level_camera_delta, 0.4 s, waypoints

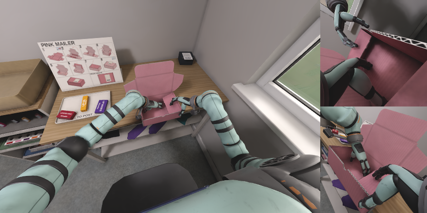R 106 498 353, -34 94 -8, -57 -14 81, 67, tips 13 -1 105, 18 79 105, 4 79 105. L -28 559 387, -7 97 24, -95 1 -32, 81, tips 12 15 101, 18 -94 102, 3 -94 103. Base. Camera 1369, 3 80 60, 100 -3 0

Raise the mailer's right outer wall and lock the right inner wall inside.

R500498507477505482499t500500500i501500499m498500500 L498511500499500501500t505489503i502511504m501500500 B500500500
